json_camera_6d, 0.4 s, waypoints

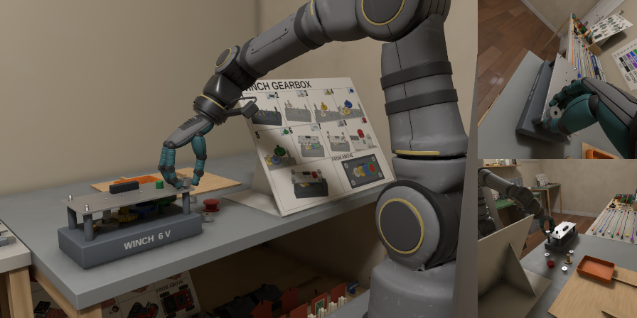R -92 37 752, 2 98 22, -93 10 -36, 19, tips 13 23 105, 20 55 106, 5 56 106. Base. Camera 290, -1 -98 -20
{"arm": {"position": [-0.092, 0.037, 0.752], "rotation": [0.376, 0.193, -0.906, -0.926, 0.097, -0.364], "gripper": 0.019, "thumb": [0.013, 0.023, 0.105], "index": [0.020, 0.055, 0.106], "middle": [0.005, 0.056, 0.106]}, "base": [0.000, 0.000, 0.000]}

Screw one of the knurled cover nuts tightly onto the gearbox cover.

{"arm": {"position": [-0.093, 0.035, 0.752], "rotation": [0.238, 0.194, -0.952, -0.971, 0.055, -0.232], "gripper": 0.002, "thumb": [0.013, 0.031, 0.102], "index": [0.019, 0.049, 0.104], "middle": [0.005, 0.051, 0.104]}, "base": [0.000, 0.000, 0.001]}
